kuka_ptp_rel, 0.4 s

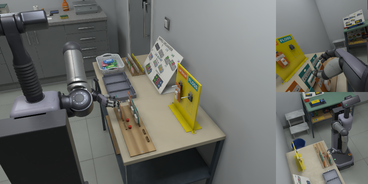R joints 122 -2 -3 113 128 79 69, 309 -346 979, 5 -95 -31, -100 -5 0, 34, tips 12 16 104, 20 63 105, 6 62 105, -8 34 55. Torso joints 808. Base. Camera -706 -210 1744, 80 -20 -57, -26 -97 -1

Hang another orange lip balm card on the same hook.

PTP_REL {A1 -20.12, A2 -4.08, A3 -2.02, A4 -15.81, A5 2.39, A6 4.66, A7 9.02}
